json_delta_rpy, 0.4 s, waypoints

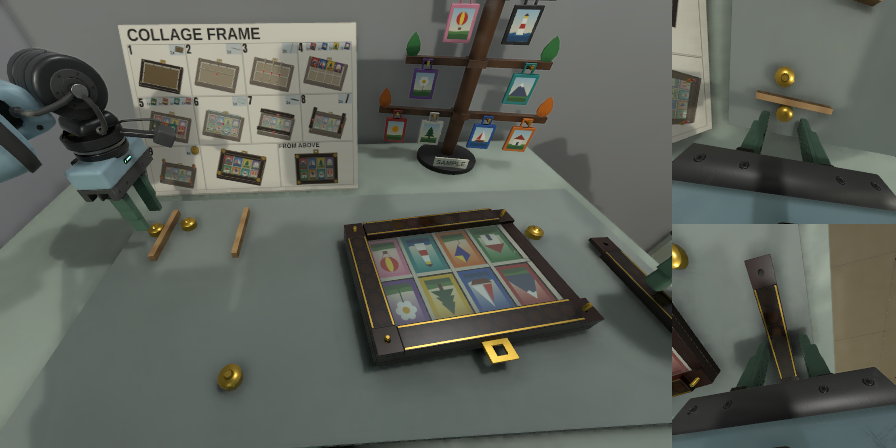R 411 -501 55, 1 -1 -100, -5 -100 1, 43. L 634 277 56, 0 -1 -100, -100 6 0, 40. Base. Camera 252 -9 372, 71 -8 -70, -11 -99 0

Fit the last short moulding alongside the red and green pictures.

{"right": {"position": {"x": 1.0, "y": 8.5, "z": -33.7}, "rotation": {"roll": 0.0, "pitch": 0.0, "yaw": -0.5}}, "left": {"position": {"x": -0.1, "y": -0.3, "z": 0.2}}}
